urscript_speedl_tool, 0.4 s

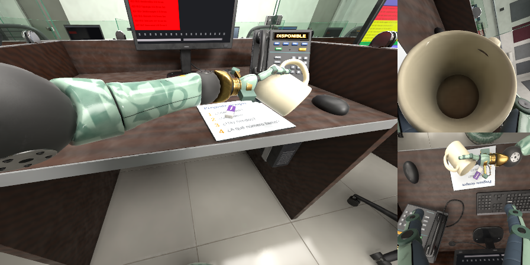R 168 -159 357, 0 100 0, -98 0 -19, 83, tips 0 -50 96, 0 49 97. L 179 104 314, 97 5 23, 13 -92 -37, 70, tips 0 36 97, 0 -46 95. Camera 205, 0 61 79, 100 0 0

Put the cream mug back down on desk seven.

speedl(in_tool([0.000, 0.000, 0.000, 0.00, 0.00, 0.00]), a=5) # right
rq_move(0) # right
set_thumb([0.000, 0.000, 0.000]) # right
set_index([0.000, 0.000, 0.000]) # right
speedl(in_tool([0.001, -0.001, -0.016, 0.10, -0.08, 1.17]), a=5) # left
rq_move(84) # left
set_thumb([0.000, 0.000, 0.000]) # left
set_index([0.000, 0.000, 0.000]) # left
